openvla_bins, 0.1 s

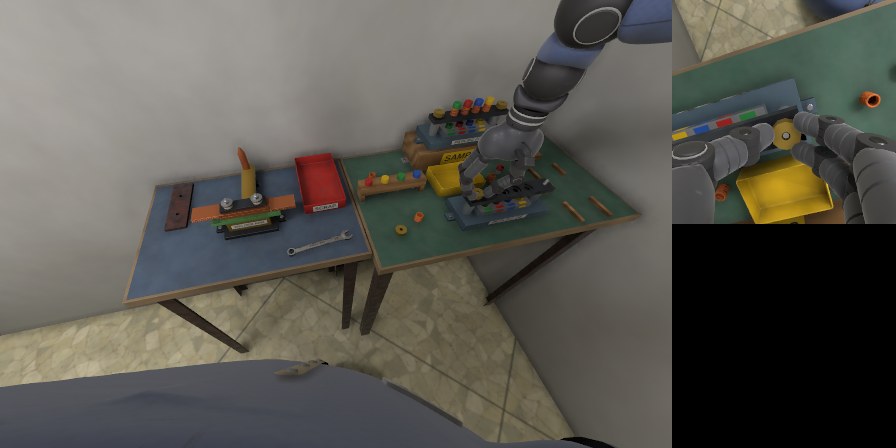R 352 -83 617, 1 60 80, -99 -10 9, 16, tips 0 -21 176, 15 18 177, -15 18 177. Base. Camera 555, -1 -60 -80

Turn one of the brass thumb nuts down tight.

127 128 128 129 150 157 3 128 128 128 128 128 128 128 128 128 128 128 128
